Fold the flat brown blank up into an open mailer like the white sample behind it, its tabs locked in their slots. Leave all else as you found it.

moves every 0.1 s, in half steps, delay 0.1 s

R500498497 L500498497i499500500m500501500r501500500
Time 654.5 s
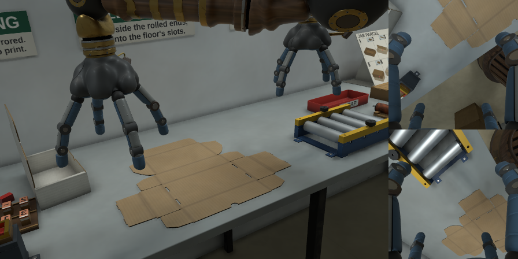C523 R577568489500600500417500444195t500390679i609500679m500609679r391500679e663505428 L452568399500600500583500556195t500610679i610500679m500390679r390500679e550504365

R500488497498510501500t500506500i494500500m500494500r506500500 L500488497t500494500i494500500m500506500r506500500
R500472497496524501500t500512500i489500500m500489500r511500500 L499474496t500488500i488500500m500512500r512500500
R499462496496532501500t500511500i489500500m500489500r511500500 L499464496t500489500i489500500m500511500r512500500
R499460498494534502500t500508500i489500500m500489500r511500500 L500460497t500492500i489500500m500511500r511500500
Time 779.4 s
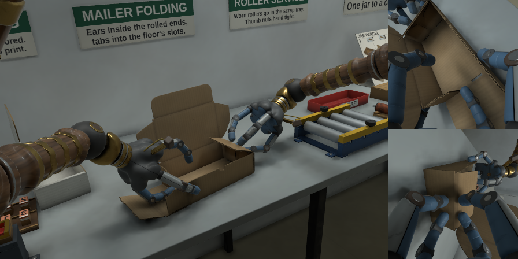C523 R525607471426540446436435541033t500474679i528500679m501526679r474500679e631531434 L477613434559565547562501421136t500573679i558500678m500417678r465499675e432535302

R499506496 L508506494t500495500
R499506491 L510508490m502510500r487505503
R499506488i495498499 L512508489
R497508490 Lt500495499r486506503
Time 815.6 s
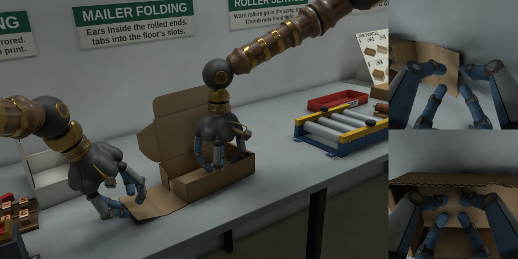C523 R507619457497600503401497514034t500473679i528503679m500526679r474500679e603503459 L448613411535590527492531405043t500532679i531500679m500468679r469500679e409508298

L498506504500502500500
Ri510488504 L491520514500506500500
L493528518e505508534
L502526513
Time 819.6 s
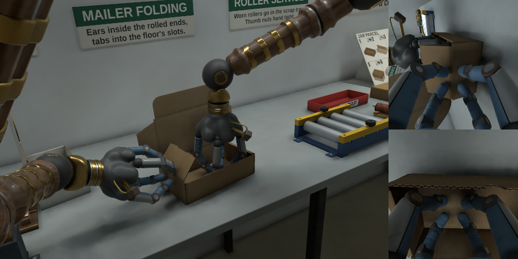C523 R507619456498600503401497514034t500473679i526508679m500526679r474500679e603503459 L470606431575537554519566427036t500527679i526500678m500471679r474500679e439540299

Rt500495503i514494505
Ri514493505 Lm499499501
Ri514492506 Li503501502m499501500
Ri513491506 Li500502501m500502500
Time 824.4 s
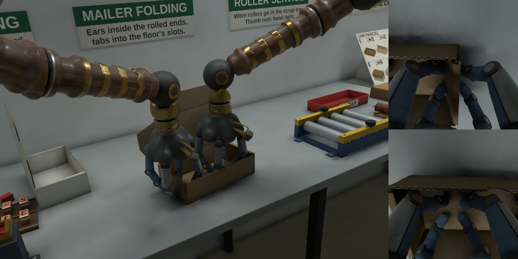C523 R508620456498600503401497514032t500475678i526507678m500526679r474500679e603503459 L475619434499599511482510402039t500525680i534498679m501467680r474500680e420508348

L496500498t500492493i479503490m499525489r514500491
Ri513506506 L497500500498500501500t500485489i468503482m498536481r523499484
Ri512503506 Lt500483490i467503482m497536480r524497485
Ri512500506 Li476503486m496526485r521496487
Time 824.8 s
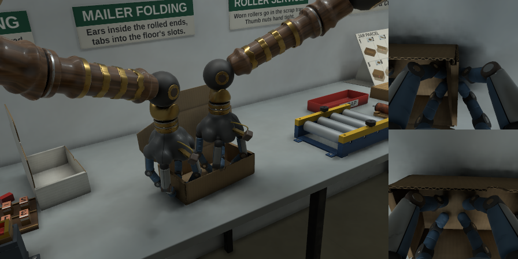C523 R508619456497600503401497514033t500474678i527511679m500526679r474500679e603503459 L475619434499599510482510402019t500521675i520498673m503482674r481502674e420509348

Rt500492504i512499506 Li494503498m496510495r515496492
Ri512497505 L503496500t500494497i500504501m496504499r510496495
Ri512496505 L503504500m495504498
Rt500493503i512495505 L504514499t500492495i496505498m495508495r513496492
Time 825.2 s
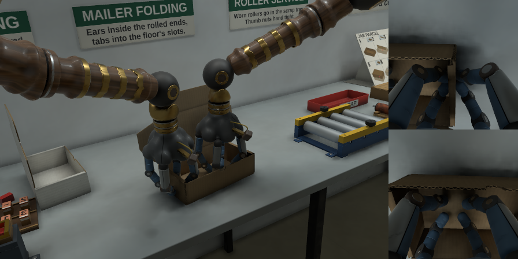C523 R508619456497600503401497514034t500473679i527510679m500526679r474500679e603503459 L474619434499600510482509402012t500518674i515498672m503486673r484502674e420508348

Rt500494503i512494505 L504516499t500490494i493505497m494511494r516496491
Ri512492505 Lt500488493i490505495m494513492r518496489
Rt500495503i512491505 Li491506495
Ri511490505
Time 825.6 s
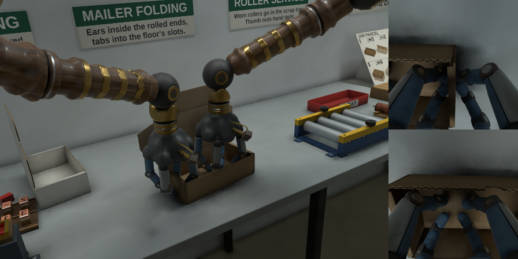C523 R508619456497600503401497514034t500473679i527510679m500526679r474500679e603503459 L474620434499599510482510402010t500517673i515498671m503487672r485502673e421509348

Ri511488505 Li491507496m493512493r518495489
Ri511487504 L504512499i492507496r518495488
Rt500496502i511487504 L504508499
Rt500497502i511486504 L504502499t500490494i493504497m496510495r515496491
Ri510485504 Lt500496498i497502499m497504498r506498497
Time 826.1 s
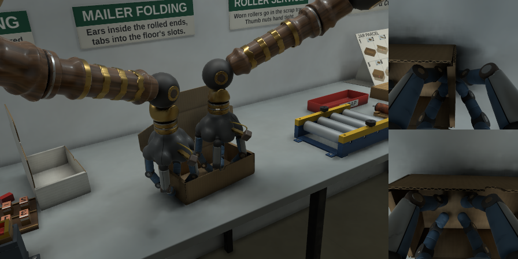C523 R508619456498600503401497514034t500473679i527505679m500526679r474500679e602503459 L474620434499600510482509402010t500517673i515499671m503487672r485502673e421509348

Ri510484503 L504502499t500501500i500500499m500500499r499500500
Rt500497502i509486503 Lt500501500i501500500m500499500r499500500
Rt500497502 Lt500501500i502501500m500498500r498500500
Rt500497502i508492503 Lt500502500i502501500m499498500r498499500
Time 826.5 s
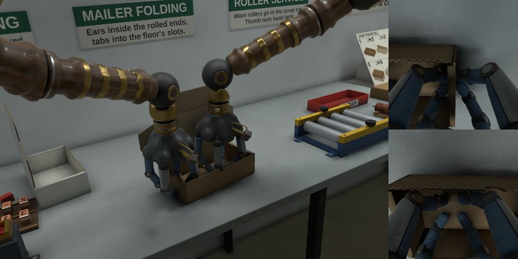C523 R508619456498600503401498514034t500473679i528496679m500526679r474500679e602503459 L474619434499600510482510402013t500518674i516498672m503485673r483503674e420509348

Lt500503500i503501500m499497500r497499500
Rt500498502 Lt500503500i503501500r497499500
Ri507495504 Lt500503500i502500500r497499500
Ri507497504 Li499500500
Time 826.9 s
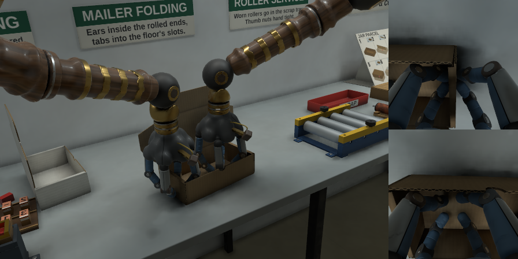C523 R508619456498600503401498514033t500474679i528491679m500526679r474500679e603503459 L475620434499600510482510402019t500521674i519499672m503482673r481502673e421509348

Ri506500504 L501498502
Ri506501504 L501486502502500499500t500499500r501500500
Ri506503504 L500472500504500495500
Rt500496501i506504504 L500466500505500494500
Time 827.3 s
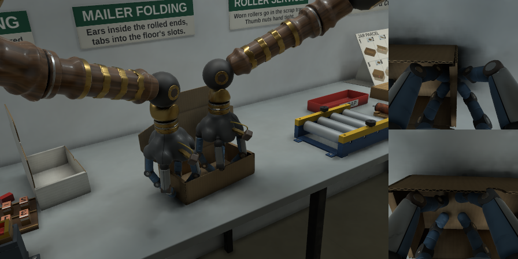C523 R508619456498600503401498514032t500475679i528490679m500526679r474500679e603503459 L475618434499599510482510402022t500523674i518499672m503482673r478502674e420509348

Ri506505504 L500466500505500494500t500498499e482486489
Ri505507504 L499468498507500485500
Ri506508504 L496468498511502475500r502500499
Rt500496502i506510504 L495470496516502468500t500498499
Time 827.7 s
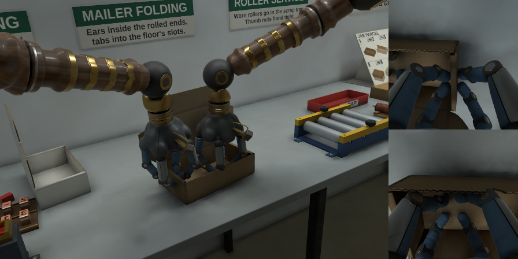C523 R508619456498600502401497514032t500474678i527490678m500526679r474500679e603503459 L475610434509598516484518403021t500523674i518499672m503482673r479502674e414506338

Ri506511504 L494472495516502468500r501500500
Ri506512504 L494476495516502468500
Ri505513504 L495482496516502468500e490510433
Ri505515504 L494492495516502468500t500502501i502500501m500496501r497499501e498514440
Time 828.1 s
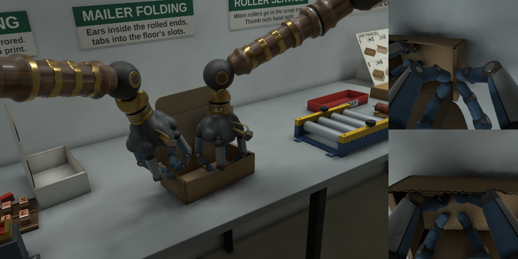C523 R508619456498600502401497513032t500475678i527491678m500526679r474500679e603503459 L474604433529592527487532406019t500521673i518499672m503482673r480503674e411508325

Rt500495503i506515505 L491500494515502469500t500506503i508501504m499492503r493498503
Rt500494503i507515504 L491506494515502469500t500508505i510501506m498490505r491498504
Ri508516504 L491508494516502468500t500507504i510501505m498491504r492499503
Rt500493503 L491508494516502468500t500505502m499494503r494499502
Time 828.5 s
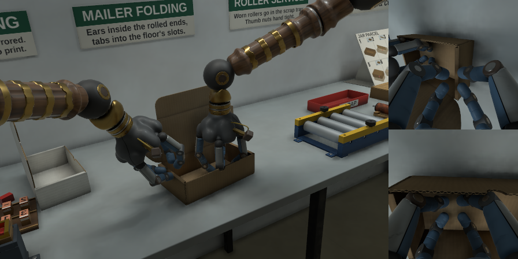C523 R508620456498600503401498514031t500476678i524499678m500526679r474500679e603503459 L473603432552576539496547412035t500528677i526499676m501473677r473501677e414516308

Ri509513504 L492508496518500470500i504500502
L492510496518500470500m499498501
R501522502i511509505 L495514496519502471500r499500501
Rt500493504 L499518498519500471500t500501500i501500500e562560490
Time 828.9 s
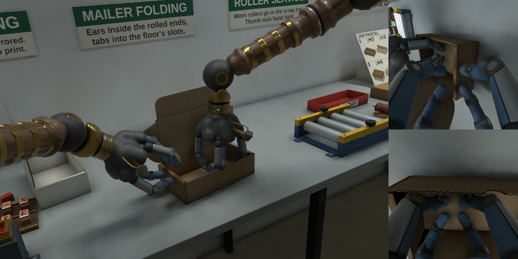C523 R508620456498600503401498514032t500475678i524505678m500526679r474500679e603503459 L471604431566559547507557418042t500531678i531500679m500469678r469500678e423526301

Rt500493504 L503520500518500474500m500499500
Ri512506505 L503512500513500483500
Ri512500505 L503504500
Rt500493503i512498505
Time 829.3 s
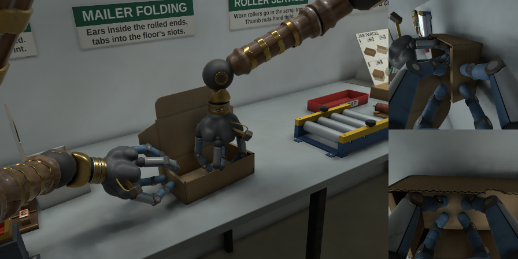C523 R508619456498600503401498514032t500474679i525509679m500526679r474500679e603503459 L471607431575539553518565426044t500532678i532500679m500468679r468500679e435537300

Ri512497505
Ri512496505 L503502500
Ri513495505 L505512504502500499500
Ri513494505 L506522505
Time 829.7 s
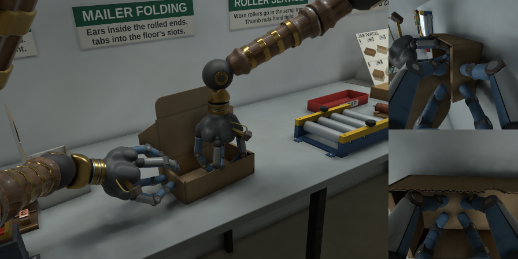C523 R508619456498600503401498514033t500473679i525508679m500526679r474500679e602503459 L471607431575539553518565427044t500532678i532500679m500468679r468500679e436538300

Rt500495503i513493505 L506526505500500497500r499500500
Ri513492505 L508526504
Rt500496503i513495505 L507530502r496500501
Ri513494505 L508536504i497504500
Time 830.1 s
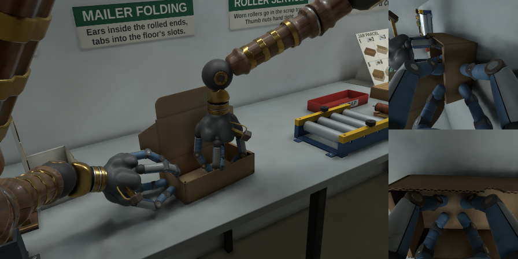C523 R507619456498600503401498514034t500473679i526506679m500526679r474500679e602503459 L471611432576537554520566428047t500532678i535497679m503466679r470500678e439540303

Ri512493505 L510532503i494505499m495505500r499500501
Rt500496502i512492504 Li490506498m490508499
Ri512491504 Li487512497m488511498r501500500
Rt500497502i511490504 Li486513497m486513498
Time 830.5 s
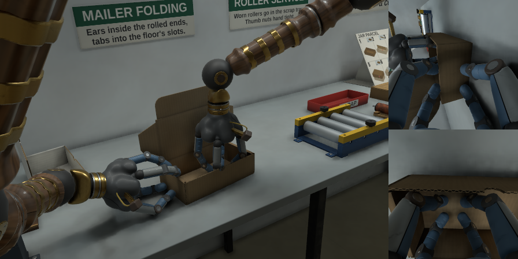C523 R508619456498600504401498514034t500473679i527505679m500526679r474500679e602503459 L470614432576535555521567429053t500532678i541491681m509460680r467500679e441541305

Ri511490504 Lt500501501i486515496m485513497r499500500e491494509
Ri510490504 L512504503i484515496m484513497r499500500
Ri509490504 L510486503t500503500i485516495m483512496r497500500
Rt500497502i509490504 L507476502496500508500i487513495m486511496r498500500
